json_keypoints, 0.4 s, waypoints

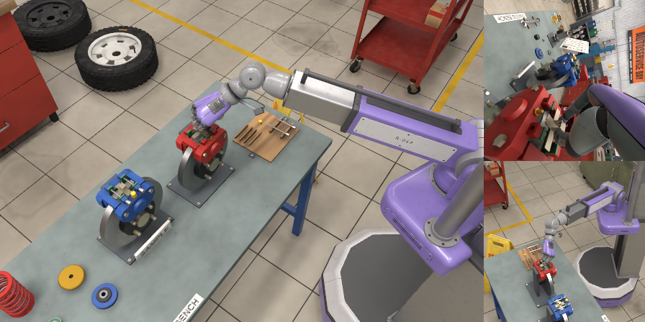R 553 572 287, 48 21 -85, -29 95 7, 0, tips 15 37 122, 18 60 122, 7 33 70, -8 28 66, -17 30 59. Base. Camera -232 889 1214, 52 -31 -79, -51 -86 0
{"arm": {"points": [495.1, 546.5, 389.1, 556.1, 562.2, 286.4, 550.3, 581.3, 287.8], "thumb": [14.6, 37.1, 121.5], "index": [17.8, 60.2, 122.1], "middle": [6.8, 32.6, 70.4], "ring": [-7.6, 28.2, 65.9], "little": [-16.9, 30.2, 59.1]}, "base": [0.0, 0.0, 0.000]}

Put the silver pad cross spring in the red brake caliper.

{"arm": {"points": [494.8, 546.2, 378.1, 556.1, 562.6, 275.7, 550.3, 581.7, 277.2], "thumb": [17.6, 55.2, 114.2], "index": [19.1, 42.4, 116.1], "middle": [6.9, 32.6, 70.4], "ring": [-8.0, 28.3, 63.6], "little": [-15.9, 30.5, 61.2]}}
